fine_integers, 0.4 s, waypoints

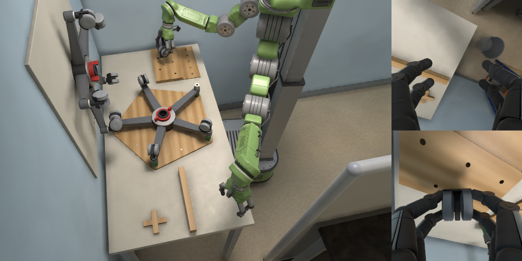R 517 -269 93, 20 13 -97, -57 82 -1, 37, tips 18 -26 145, 18 28 146, -18 28 146, -18 -26 145. L 248 705 198, 0 0 -100, -51 86 0, 78, tips 18 47 146, 18 -47 147, -18 -47 146, -18 47 147. Base. Camera 426 1109 1259, -4 -57 -82, -100 6 1
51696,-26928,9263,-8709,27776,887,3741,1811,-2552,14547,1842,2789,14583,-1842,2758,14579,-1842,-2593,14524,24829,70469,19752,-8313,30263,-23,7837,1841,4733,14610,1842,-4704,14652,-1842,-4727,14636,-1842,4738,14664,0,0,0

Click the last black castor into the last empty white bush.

48915,-21905,10762,-16510,24405,1814,2283,1820,1586,12189,1842,-2921,10518,-1842,-2938,10578,-1842,2847,10755,24830,70471,19748,-8313,30265,-26,7848,1836,4772,14606,1842,-4780,14650,-1842,-4711,14633,-1842,4743,14651,-5,7,2
